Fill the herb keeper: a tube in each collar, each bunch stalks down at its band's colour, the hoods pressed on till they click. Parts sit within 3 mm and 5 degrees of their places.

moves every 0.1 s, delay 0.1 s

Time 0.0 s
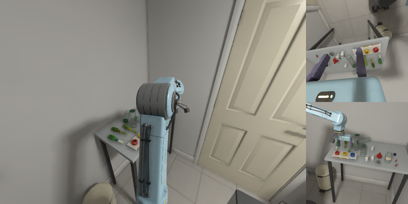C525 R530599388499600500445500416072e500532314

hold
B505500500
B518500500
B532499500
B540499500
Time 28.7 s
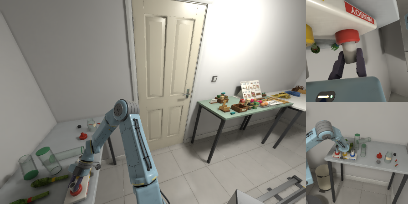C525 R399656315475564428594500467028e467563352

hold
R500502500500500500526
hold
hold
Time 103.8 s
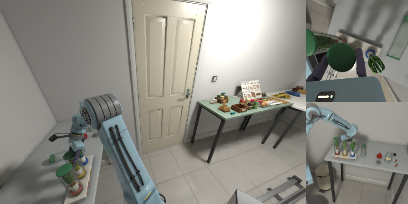C525 R384627342466583457423501564068e457544320

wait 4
R501501499
hold
hold
hold
R503489507
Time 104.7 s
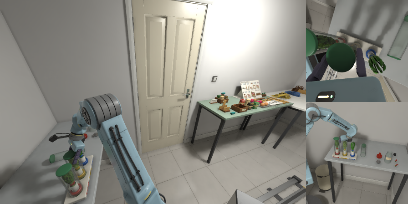C525 R384628342466583457423501564068e457544320

R506477514
R504473519502502498500
R496477520505504495500
R484483520508506492500
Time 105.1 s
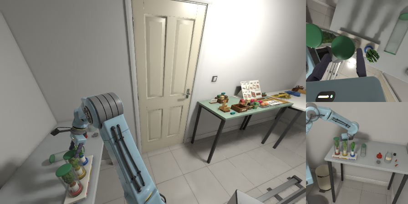C525 R385619348467585459424502565068e458543319

R474490521510508490500
R469497521511509490500
R469502520512510490500
R470511520512511491500
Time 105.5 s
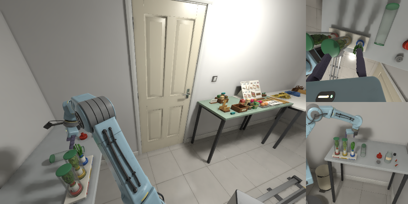C525 R374615357476594475433502574068e446549319

R472520521512511491500
R473531523513511491500
R475538523512511492500
R477542524512511494500
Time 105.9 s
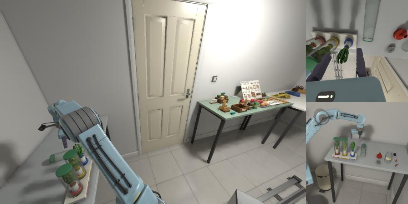C525 R363625367488599496446497584068e431562320

R479543525511511494500
R481541524510510495500
R484539522509509496500
R490530516506507498500
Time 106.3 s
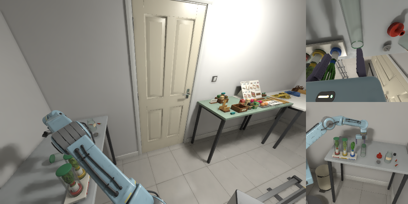C525 R355641376496599510457489590068e420576321

R495522510504504499500
R498512505
R499505502
R500501501500500500500
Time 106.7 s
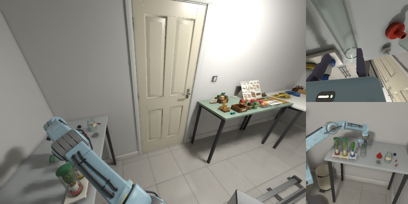C525 R352650381500599517463484592068e415586323

hold
hold
hold
hold
R502509501
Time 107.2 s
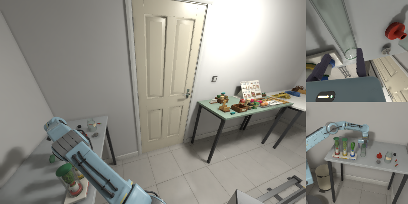C525 R352651381500599517463484592068e415586323

R503518503
R503522505
R503520505
R504519505
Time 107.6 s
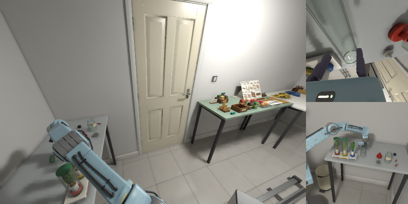C525 R353658383500599517463484592068e415588325

R504518504
R504516501
R504512498
R502507498
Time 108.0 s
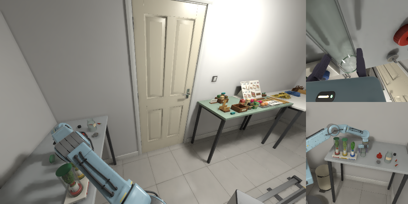C525 R355665384500599517464484592068e414590325

hold
hold
hold
R500500500500500500476
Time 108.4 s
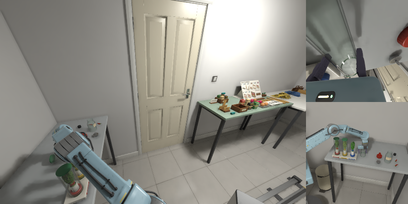C525 R355666383500599517464484592068e414590325

hold
hold
hold
hold
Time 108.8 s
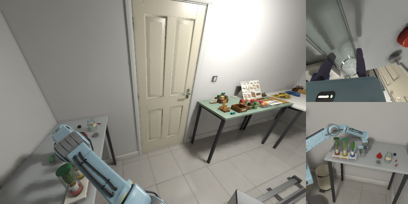C525 R355666383500599517464484592056e414590325

hold
hold
hold
R501486499499500501500e506490503
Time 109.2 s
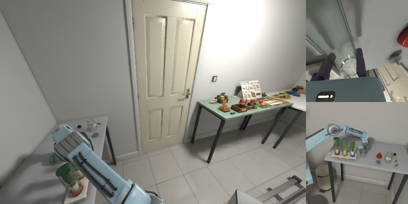C525 R355666383500599517464484592055e414590325

R501470498497499503500
R503456494490496508500
R504449488484493513500
R506444486480492517500
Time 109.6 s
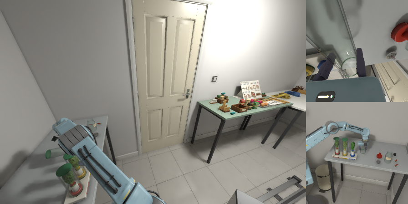C525 R356650380488599504460492591055e423578328

R506444484479491519500
R506448484479490520500
R507451484479490521500
R509457486479490522500
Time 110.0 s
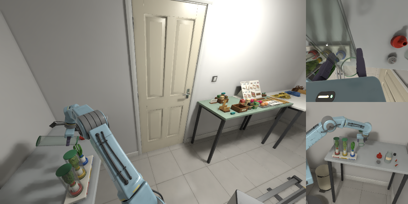C525 R359627374461588472448504585055e439566336

R510463488479490523500
R512469488479491523500
R513474488480491523500
R516479488480492524500
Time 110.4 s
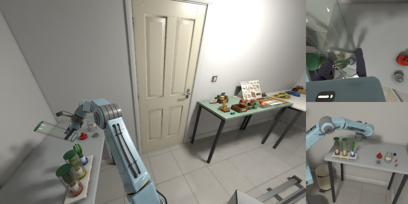C525 R363614369444563446436508577055e450564342

R519484488480493524500
R521491487481494523500
R521497486483495520500e528511523
R519500488486497516500
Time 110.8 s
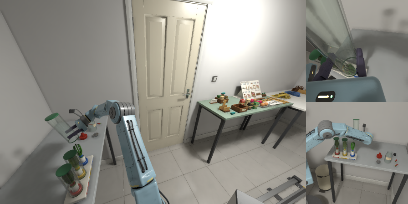C525 R372608362434520428426503568055e466566354

R515500492490498511500
R507500496495498505500
R502501499498499502500
hold
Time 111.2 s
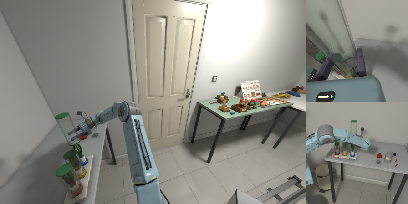C525 R376608360434507425425501566055e470568357

hold
hold
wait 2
R500510499500500501500
R500521499501500502500
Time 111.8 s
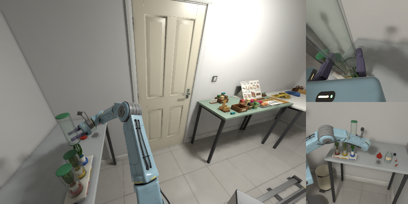C525 R376609360434506425425501566055e470569358

R500531500
R501538500501500500500
R500547500
R500550500
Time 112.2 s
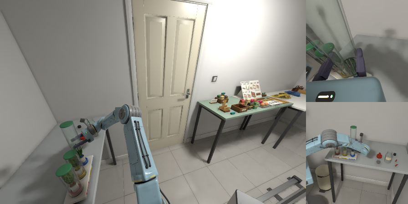C525 R376626360434506425425499566055e468578363

R500550500
R500544500
R500534500
R500523499
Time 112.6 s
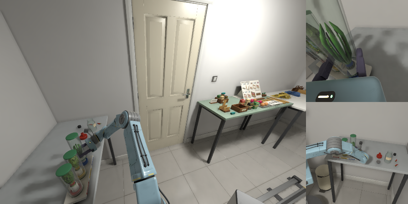C525 R376645360434506425425499566055e465590368

R500512499
R500504500
hold
hold
hold
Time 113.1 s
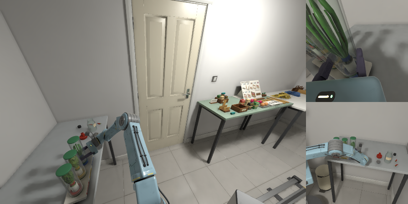C525 R376648360434506425425499566055e465592369

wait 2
R500502501
R500505501
R499510501
R499513501
R500514500
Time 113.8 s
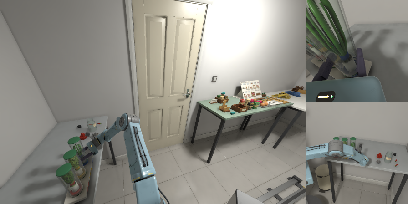C525 R376651360434506425425499566055e464595370

R501514500
R500512500501500501500
R500514500503500501500
R500515500504500501500
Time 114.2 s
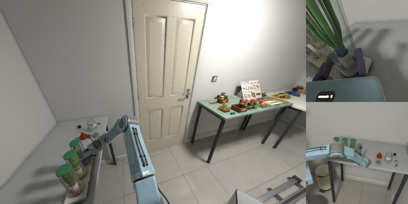C525 R375654361434505425425499566055e463597371

R500517500
hold
hold
R500511500503500500500
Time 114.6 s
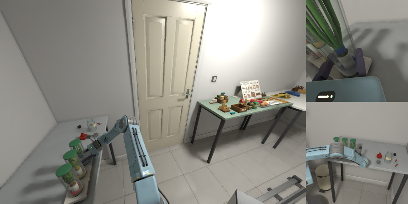C525 R375654361434505425425500566055e462598371

R500505500502500500500
R500503499501500500500
hold
hold
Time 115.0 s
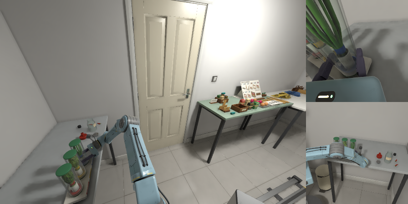C525 R376654360434505425425500566055e463597370

R500501499
R500499499
hold
R500498499
hold
hold
R500500500
R500501500
R500502500
hold
hold
R500502500501500500510
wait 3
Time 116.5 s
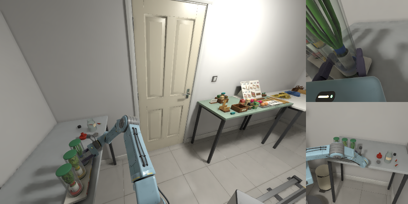C525 R376654360434505425425500566055e463597370

hold
hold
hold
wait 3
R506500509
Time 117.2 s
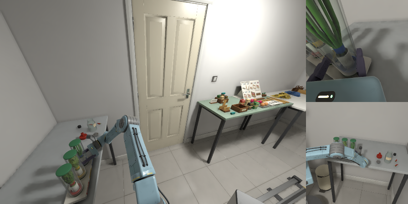C525 R376655360434505425425499566065e463597370

R513499519
R521497529
R525497532
R525498532
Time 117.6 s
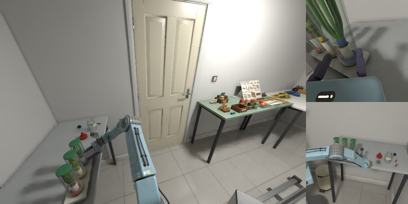C525 R383654369434505425425499566065e469599373

R523498530
R517498523
R511499516
R505499507
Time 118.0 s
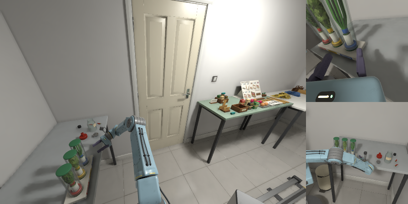C525 R391653381434505425425499566065e474602375

R502500503
hold
hold
hold
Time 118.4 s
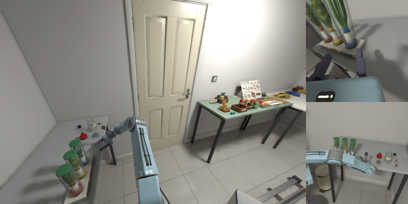C525 R392653382434505425425499566065e474602375

hold
hold
hold
hold
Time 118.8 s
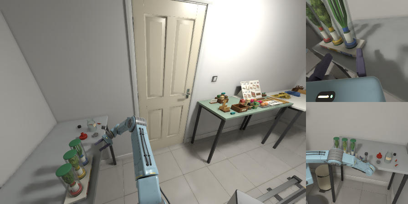C525 R392653382434505425425499566065e474602375

hold
hold
hold
hold
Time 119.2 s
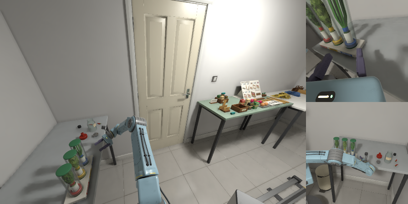C525 R392653382434505425425499566065e474602375

done
